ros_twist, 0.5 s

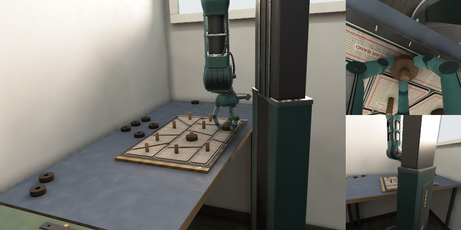R -22 -312 855, -1 0 -100, 56 83 -1, 39, tips 0 -26 152, 24 14 152, -25 15 152. Base. Camera 287 990 1287, -6 -96 -27, -100 8 -6

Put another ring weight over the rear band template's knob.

twist: {linear: {x: 0.000, y: 0.000, z: -0.002}, angular: {x: 0.00, y: 0.00, z: 0.00}}
gripper: {position: 0.048}
thumb: {thumb_x: 0.000, thumb_y: -0.065, thumb_z: 0.028}
index: {index_x: 0.080, index_y: 0.036, index_z: 0.041}
middle: {middle_x: -0.082, middle_y: 0.037, middle_z: 0.045}
cmd_vel: {linear: {x: 0.000, y: 0.000}, angular: {z: 0.000}}
